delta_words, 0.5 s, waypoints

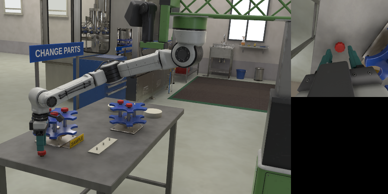R -435 552 1236, 0 100 0, -17 0 99, 50. Base. Camera 604, 1 24 97, 100 -5 0

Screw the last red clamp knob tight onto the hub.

R left 1 down 6 cw 10 close 4 B500500500
